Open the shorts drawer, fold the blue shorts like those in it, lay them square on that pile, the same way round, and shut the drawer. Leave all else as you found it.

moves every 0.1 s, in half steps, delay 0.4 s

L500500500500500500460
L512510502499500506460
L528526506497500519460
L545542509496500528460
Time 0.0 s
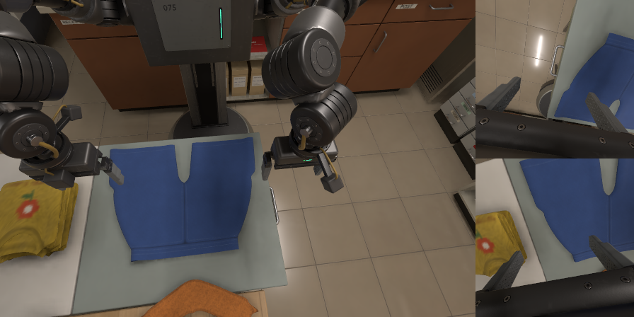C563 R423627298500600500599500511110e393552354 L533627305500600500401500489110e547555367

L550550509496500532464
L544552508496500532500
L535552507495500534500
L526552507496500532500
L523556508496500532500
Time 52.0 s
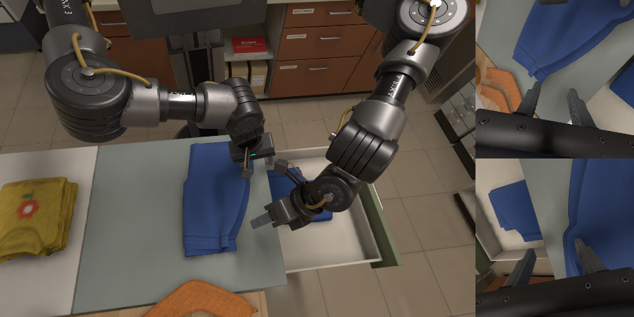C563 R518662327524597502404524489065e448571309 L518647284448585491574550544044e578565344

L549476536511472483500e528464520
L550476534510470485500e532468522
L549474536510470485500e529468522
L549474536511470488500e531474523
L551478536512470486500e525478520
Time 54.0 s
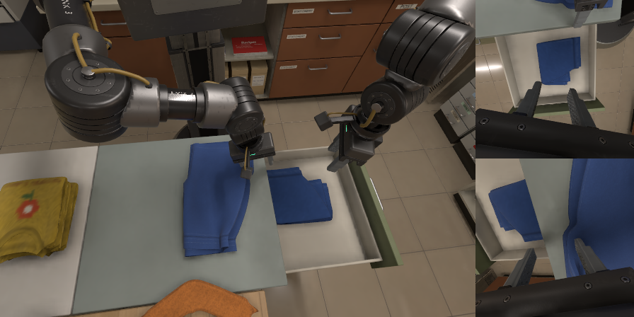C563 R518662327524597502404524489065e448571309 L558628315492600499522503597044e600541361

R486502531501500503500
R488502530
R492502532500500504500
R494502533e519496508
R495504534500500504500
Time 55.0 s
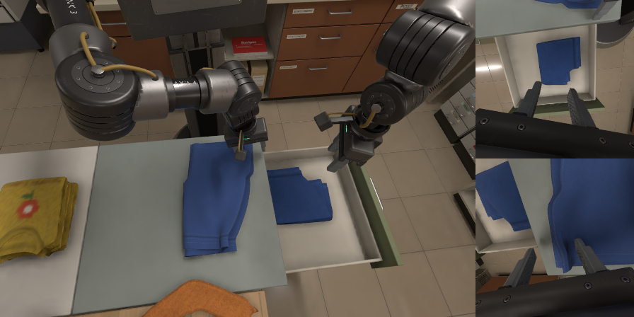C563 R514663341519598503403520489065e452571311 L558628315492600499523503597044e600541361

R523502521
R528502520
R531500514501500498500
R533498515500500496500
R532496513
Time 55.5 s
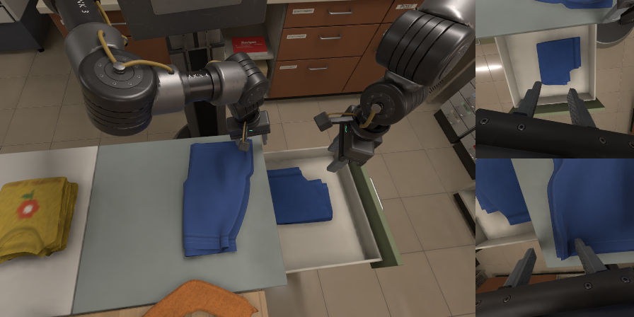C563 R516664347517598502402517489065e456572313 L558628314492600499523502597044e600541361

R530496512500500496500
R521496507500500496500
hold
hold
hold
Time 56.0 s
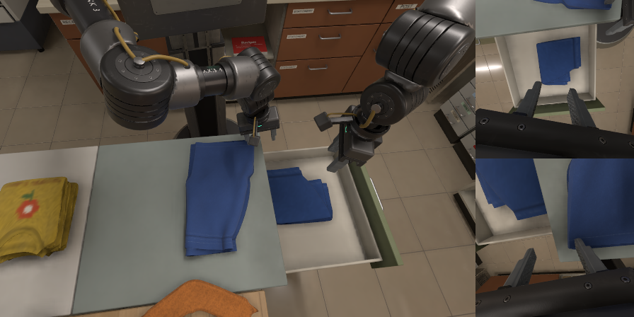C563 R524664350519598502403519489065e463573318 L558628314492600499523502597044e600541361

R502466488498488504476
R504436475494474506500
R505428462493464505500
R498450458494464506500
R489466449495464504500
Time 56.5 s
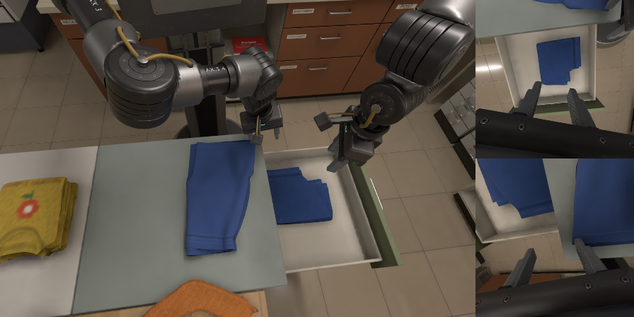C563 R525662350520598503403520487065e463572318 L558628314492600499523502597044e600541361

R481472442495464504500
R472476435495464504500e469456481
R466478432495464504500
R460480426494462503500
R457484424494462503500
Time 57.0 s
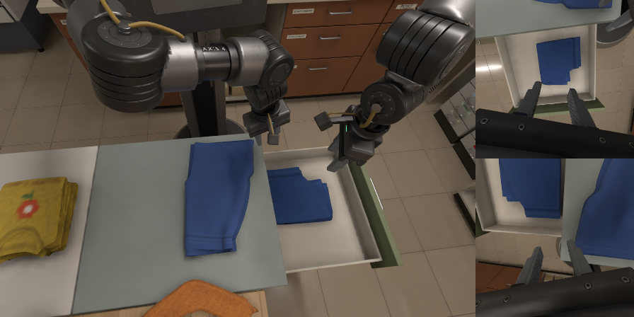C563 R524650340515599503410515459041e461560315 L558628315491600499523503597044e600541361

R452486420494464503500
R451488422495464504500
R451490423495464504500
R452492424495462504500
R454494425495464504500
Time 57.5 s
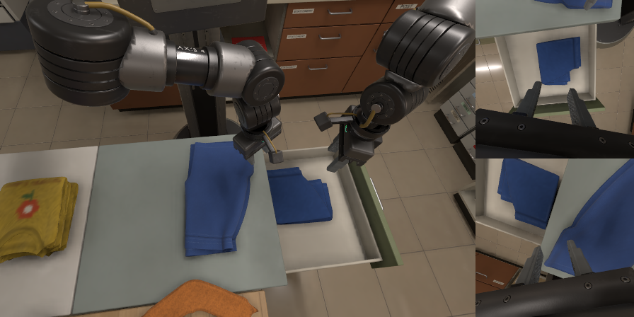C563 R515646323511599502426510433041e452551311 L558628315492600499523503597044e600541361

R458496427495464504500
R460500431495464504500
R462504436495462504500
R462510436498462504500
R462514436498462504500
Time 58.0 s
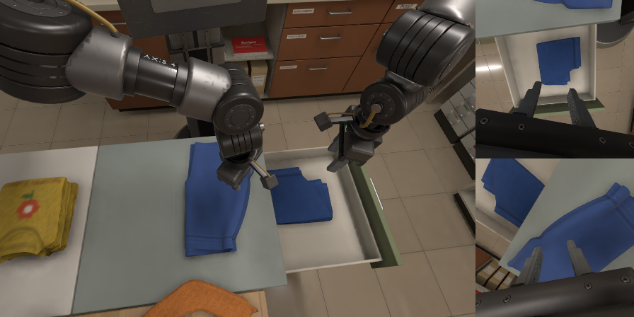C563 R505644307508600502446506416041e445547308 L558628315492600499523503597044e600541361

R463520439498464504500
R463524439497464505500
R463528439498464504500e499524497
R463530439498462504500e494536494
R462534441498462504500e489548492
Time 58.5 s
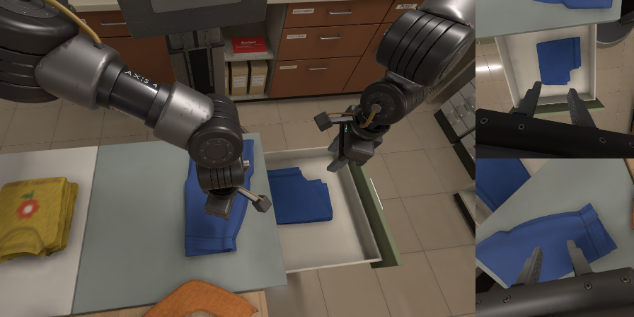C563 R496646291504600502474503403041e442546307 L558628315492600499523503597044e600541361

R464532444498466504500e493548492
R475524462496476503500e496534495
R489510483
hold
hold
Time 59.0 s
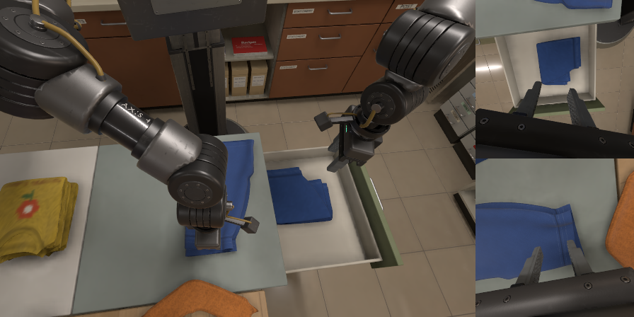C563 R487653277501600501504501400041e441552306 L558628315492600499523503597044e600541361

hold
R499510502
R499528506
R497542510
R499542511
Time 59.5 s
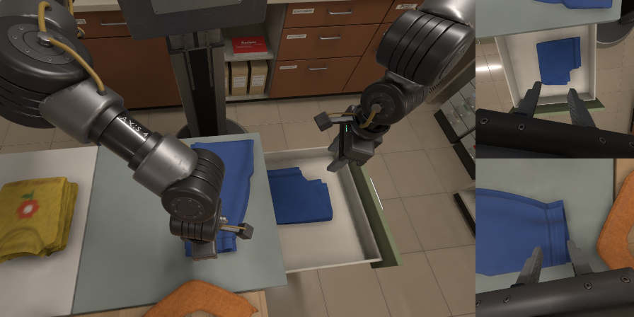C563 R485655274500600500512500401041e440556306 L558628315491600499523503597044e600541361

R501536507
R501528503
R499520502
R500512500
R500508500
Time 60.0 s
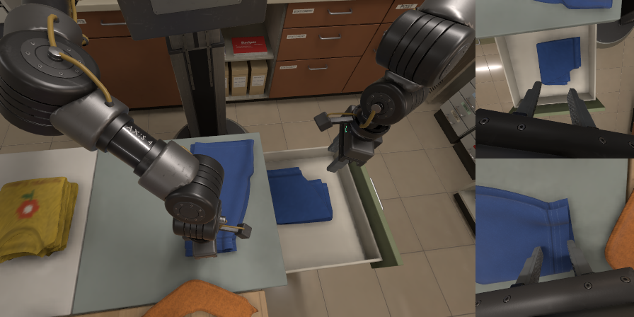C563 R485663275500600500511500401041e440561306 L558628314492600499523503597044e600541361

R500508500
R499508502
R500508500
hold
hold
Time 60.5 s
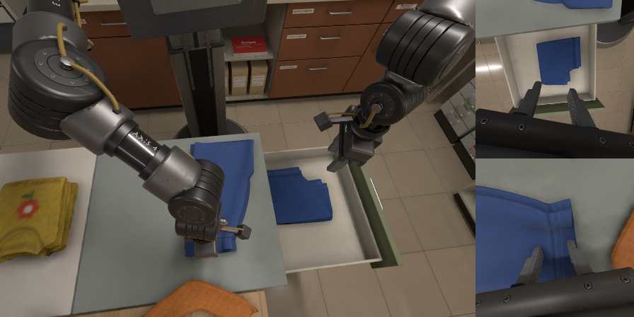C563 R485666275500600500511500401041e441564306 L558628315492600499523503597044e600541361

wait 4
R499506502502500501490
R499506502502500501490
R499506502502500501490
R499508502503500499490
R499508502503500499490
R499506502500500500490
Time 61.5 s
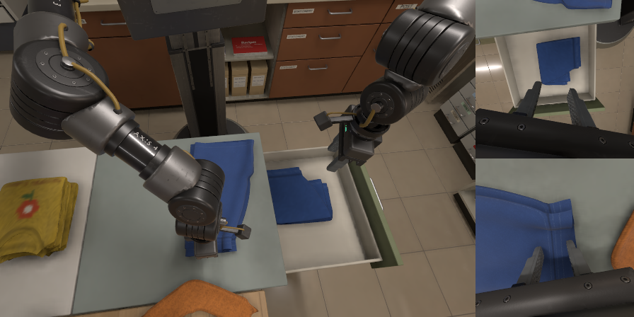C563 R485666275500600499511499401032e441564306 L558628315492600499523503597044e600541361

R499506502500500500490
R499508502502500501490
R499508502502500501490
R500506504502500501493
R498506504502500501493
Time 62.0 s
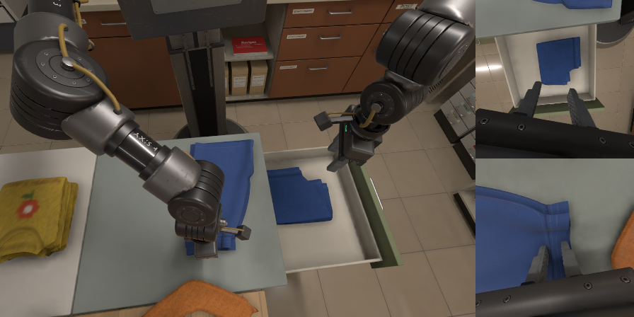C563 R485666275500600499511499401020e441564306 L558628315492600499523503597044e600541361

R498508504503500499494
R499508502
hold
hold
hold
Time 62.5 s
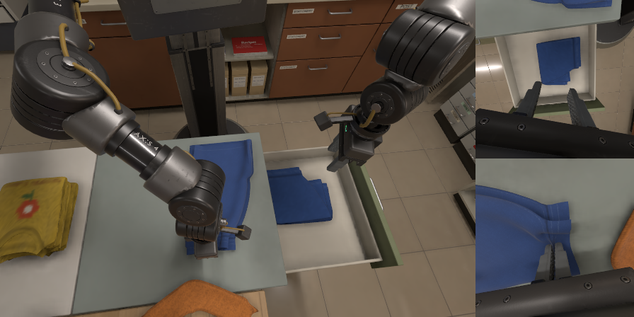C563 R485666275500600500511500401004e441564306 L558628315492600499523503597044e600541361

hold
hold
hold
hold
R499506502
hold
hold
R499508502
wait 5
R499506502
hold
hold
R499508502
hold
hold
hold
R499506502
hold
R499508502
hold
hold
hold
R499506502
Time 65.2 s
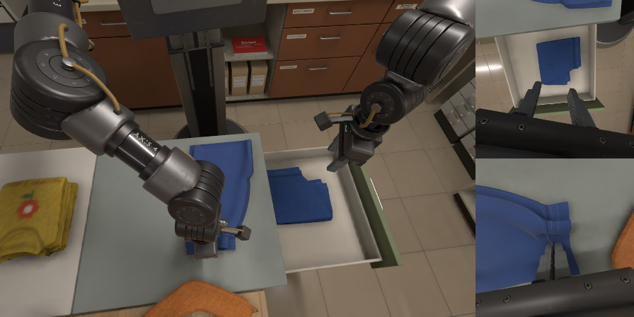C563 R485666275500600500511500401003e441564306 L558627315492600499523503597044e600541361

hold
R499508502
hold
hold
hold
hold
hold
R499506502
hold
R499508502
hold
hold
hold
R499506502
hold
R499508502
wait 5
R500502500500500500540
R499504502500500500540
R499504502500500500540
R499504502500500500536
R498502499
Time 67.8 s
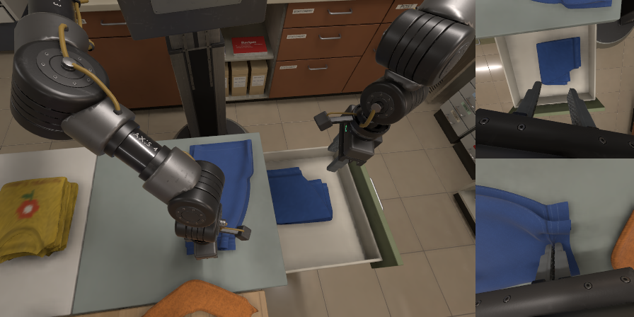C563 R485666275500600500511500401003e441564306 L558627315492600499523503597044e600541361

R498498499
R501490498504498502500
R501482498506498501500
R504480497506498501500
R505482496506500501500
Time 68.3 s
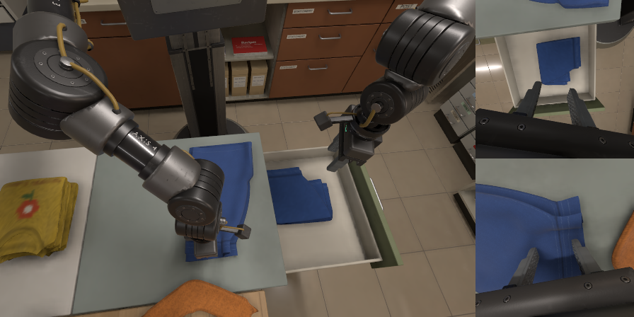C563 R485666276500600500511500401057e441564306 L558627315492600499523503597044e600541361

R508490493508500502500
R510494490509500500500
R513500489511500501500e544528519
R514498487509500500500e545532522
hold
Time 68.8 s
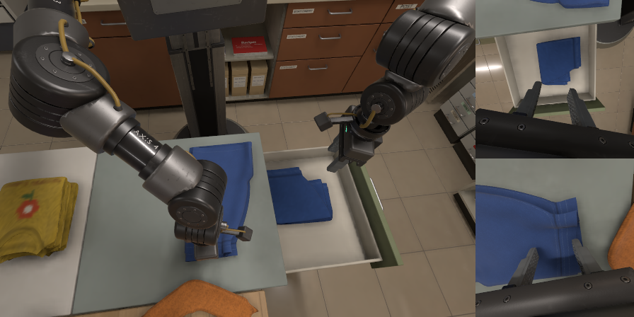C563 R485663275499600503512503401057e443562306 L558628314492600499523503597044e600541361

R506498497
R500500500
hold
hold
R493502512500500500505
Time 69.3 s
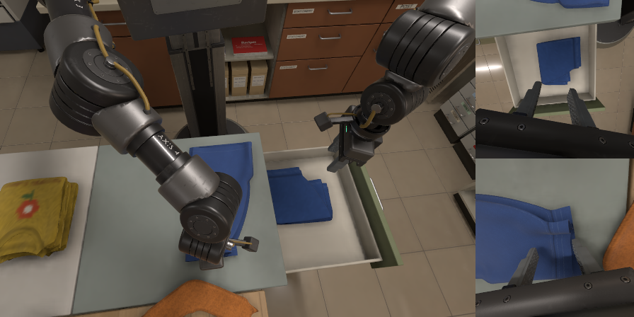C563 R488662272499599511512511401057e452567310 L558628314492600499523503597044e600541361

R487504525
R485506528
R491508525
R504510518
R513512514
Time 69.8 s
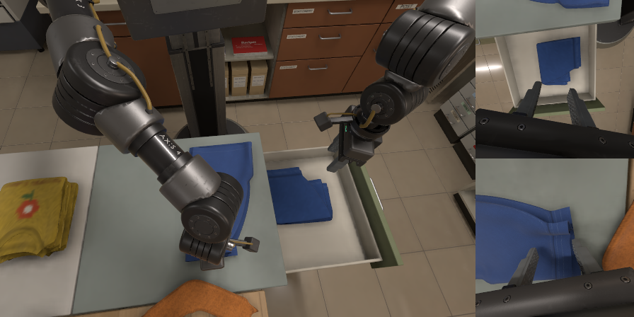C563 R488662274499599510512511401058e449566309 L558628314491600499523503597044e600541361

R524510511
R530504507
R536502506
R537500507
R536502506
